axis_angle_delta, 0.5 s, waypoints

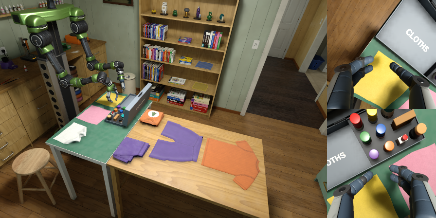R 602 -108 905, 21 -19 -96, -38 -92 10, 36, tips 0 -27 146, 12 26 147, -12 26 147. L 579 116 899, 13 1 -99, 54 -84 6, 36, tips 0 27 146, 12 -26 147, -12 -26 147. Base. Camera 1468 -1369 1895, -24 78 -58, 94 33 6

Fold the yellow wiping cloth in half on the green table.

right position: -3.1 4.7 -2.2; rotation: 0.57 0.53 -0.63 20.9; gripper: 3.6; thumb: 0.0 0.0 0.1; index: 0.0 0.0 0.0; middle: 0.0 0.0 0.0
left position: -0.6 -1.8 -1.7; rotation: -0.04 0.84 0.54 8.8; gripper: 3.6; thumb: 0.0 0.1 0.0; index: 0.0 0.0 0.0; middle: 0.0 0.0 0.0
base: 0.0 0.0 0.0
